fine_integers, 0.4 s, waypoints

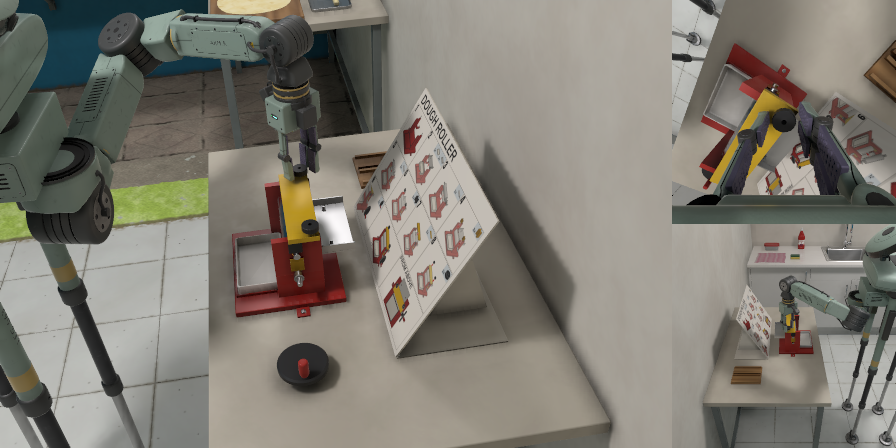R 610 134 175, 0 -1 -100, 78 63 -1, 38. Base. Camera 660 -957 889, 1 79 -62, 100 -5 -5
61026,13445,17474,13561,28333,-99,3750,0,0,0

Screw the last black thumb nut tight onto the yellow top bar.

61116,13421,17412,-1623,31360,-63,3754,-13,-74,3
